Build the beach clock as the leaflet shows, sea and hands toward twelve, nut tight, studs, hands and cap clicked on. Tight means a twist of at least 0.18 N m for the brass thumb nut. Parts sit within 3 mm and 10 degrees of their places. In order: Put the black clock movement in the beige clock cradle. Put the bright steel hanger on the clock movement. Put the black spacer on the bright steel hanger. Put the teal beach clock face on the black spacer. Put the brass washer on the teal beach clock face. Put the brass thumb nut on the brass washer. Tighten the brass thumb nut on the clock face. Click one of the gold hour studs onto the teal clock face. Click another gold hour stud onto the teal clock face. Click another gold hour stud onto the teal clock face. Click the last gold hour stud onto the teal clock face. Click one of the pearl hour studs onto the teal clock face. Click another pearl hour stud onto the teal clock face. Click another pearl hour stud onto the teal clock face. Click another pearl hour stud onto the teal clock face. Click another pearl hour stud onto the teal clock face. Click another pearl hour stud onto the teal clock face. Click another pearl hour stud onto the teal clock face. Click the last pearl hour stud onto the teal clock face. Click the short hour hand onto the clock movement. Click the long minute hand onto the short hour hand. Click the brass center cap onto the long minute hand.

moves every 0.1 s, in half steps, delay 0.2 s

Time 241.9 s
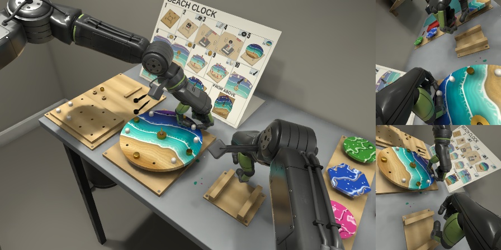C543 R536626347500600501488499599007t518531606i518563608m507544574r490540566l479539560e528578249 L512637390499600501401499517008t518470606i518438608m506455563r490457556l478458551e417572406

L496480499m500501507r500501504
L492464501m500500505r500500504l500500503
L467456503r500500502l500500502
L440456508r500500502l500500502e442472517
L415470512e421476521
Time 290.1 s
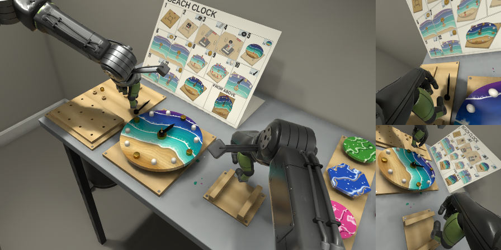C543 R536627347500600501488499599007t518531606i518563608m506544574r490540566l478539560e527577249 L468638415499600500505500400010t518471607i518436608m506457574r490460566l479461559e401564410

hold
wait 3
L500498498
hold
hold
hold
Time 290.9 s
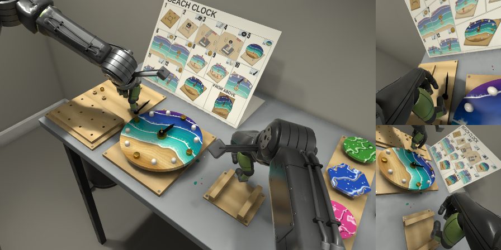C543 R536627347500600501488499599007t518531606i518563608m506544574r490540566l478539560e527577249 L468638415500600500505500400010t518471607i518436608m506457574r490460566l479461559e401564410

L496508497
L494520497
L494524497
L496522497
L498520498
L498518500
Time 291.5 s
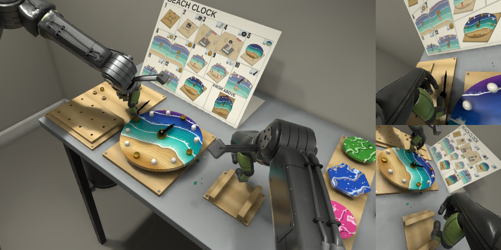C543 R536627347500600501488499599007t518531606i518563608m506544574r490540566l478539560e527577249 L468643414499600500505500400010t518471607i518436608m506457574r490460566l479461559e402567411

hold
hold
hold
L498498498t499495500i500505500
hold
Li501505500
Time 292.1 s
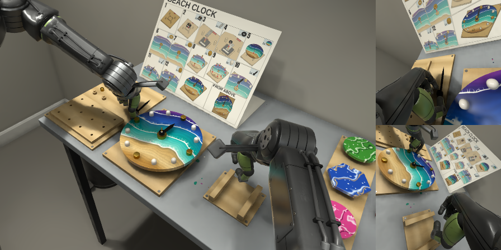C543 R536627347500600501488499599007t518531606i518563608m506544574r490540566l478539560e527577249 L468646414500600500505500400009t518471607i518436608m506457574r490460566l479461559e402568411

Lt500498500i501505500
Lt500503500i500501500
Lt500501498i500502498r500500499
Lt501498498i501503498m500500497r500500497l500500498
Lt501496498i501505498l501500497
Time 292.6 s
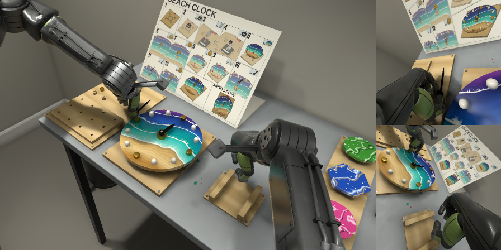C543 R536627347500600501488499599007t518531606i518563608m506544574r490540566l478539560e527577249 L468646414500600500505500400004t517468607i518441608m506457574r490460566l479461559e403568411

L500490500t501496499m500500497r500500497
L500474500m500500497r500500497l501499497e499482496
L498450500t500496498i501505497m500500497
L498426498m500500497r500500497l500500498
L506418489m500500497r500499497l500500498
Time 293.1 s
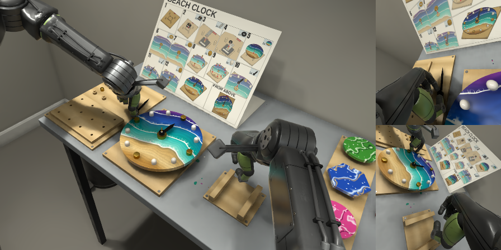C543 R536626347500600501488499599007t518531606i518563608m506544574r490540566l478539560e527577249 L468642414500600500505500400003t518467606i519442608m507456569r490460561l479461556e401565410

L517420470500504500500
L533440449500508500500m500500497r500499497l500499498e532466477
L546472429500508500500e557474471
L554492418500510500500e572490469
L555500414500510500500m500499498r500499499l500499499e575496466
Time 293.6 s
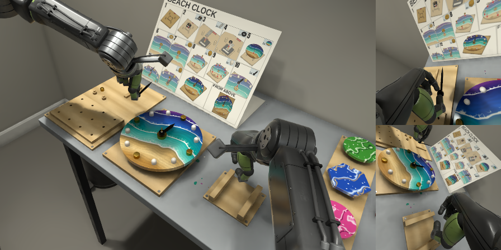C543 R536626347500600501488499599007t518531606i518563608m506544574r490540566l478539560e527577249 L473624407500600500501500400003t518467607i519442608m507456565r490459558l479460553e406556405

L552500417500510500500e569496463
L549498423500510500500e563498462
L538500439498508500500r499499499e550500468
L525502460498506500500
L511502480
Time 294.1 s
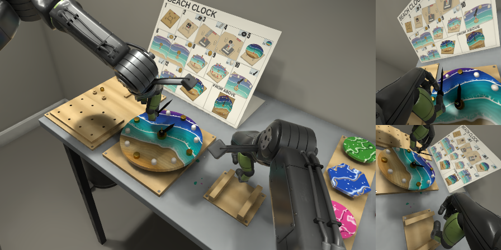C543 R536627347500600501488499599007t518531606i518563608m506544574r490540566l478539560e527577249 L488624385499600500492500400003t518467607i519442608m507455563r490458556l478459551e424555396

L501500492
L498498500500500498500
hold
hold
hold
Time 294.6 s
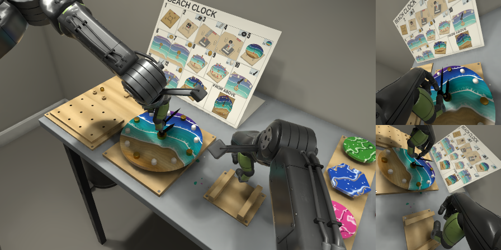C543 R536627347500600501488499599007t518531606i518563608m506544574r490540566l478539560e527577249 L491625381500600500490500400003t518467607i519442608m507455563r490458556l478459551e426555394

hold
L496500501
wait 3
L494504501500506500500
L492510501500510500500
L494512501500508500500
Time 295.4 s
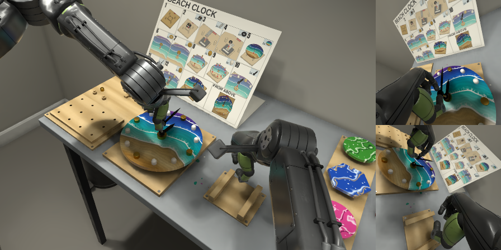C543 R536627347500600501488499599007t518531606i518563608m506544574r490540566l478539560e527577249 L490625381500600500489500401003t518467607i519442608m507455563r490458556l478459551e426555395

L496512501
L496510501500502500500
L498506500
L498502500
hold
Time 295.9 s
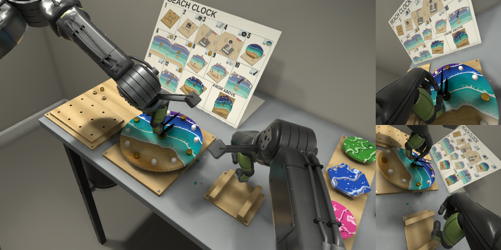C543 R536627347500600501488499599007t518531606i518563608m506544574r490540566l478539560e528577249 L490629381499600500484500401003t518467607i519442608m507455563r490458556l478459551e425557396

hold
hold
L498502500t499495497i501506497r500499500
L498508500
L498510500
L498508500
